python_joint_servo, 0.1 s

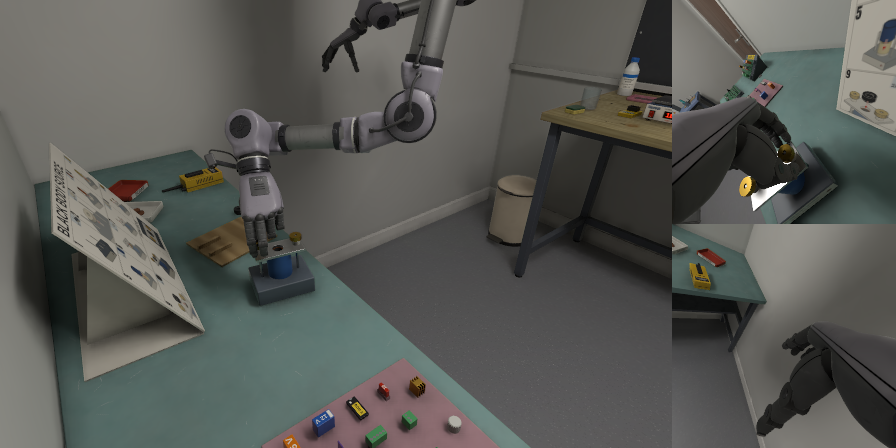R joints -30 67 126 29 -49 45, 402 -424 293, 0 0 -100, 100 0 0, 96, tips 15 -12 123, 26 105 124, 5 106 125, -16 106 122, -40 102 103. L joints 1 15 83 -18 -101 116, 347 480 121, 0 0 -100, 49 -87 0, 32, tips 15 -23 124, 23 -70 125, 5 -70 125, -11 -40 66, -27 -38 59. Torso joints 781. Base. Camera 14 1092 564, 23 -83 -51, -97 -26 -2
right.servo_j([-0.517, 1.162, 2.199, 0.500, -0.863, 0.788])
right.gripper.move(0.096)
right.move_thumb(0.015, -0.012, 0.123)
right.move_index(0.026, 0.105, 0.124)
right.move_middle(0.005, 0.106, 0.125)
right.move_ring(-0.016, 0.106, 0.122)
right.move_little(-0.040, 0.102, 0.103)
left.servo_j([0.026, 0.259, 1.442, -0.315, -1.767, 2.021])
left.gripper.move(0.032)
left.move_thumb(0.015, -0.023, 0.124)
left.move_index(0.023, -0.070, 0.125)
left.move_middle(0.005, -0.070, 0.125)
left.move_ring(-0.011, -0.040, 0.066)
left.move_little(-0.027, -0.038, 0.059)
torso.move(0.781)
base.move(0.000, 0.000, 0.000)

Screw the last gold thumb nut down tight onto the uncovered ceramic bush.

left.gripper.move(0.024)
left.move_thumb(0.015, -0.027, 0.125)
left.move_index(0.023, -0.065, 0.126)
left.move_middle(0.005, -0.065, 0.125)
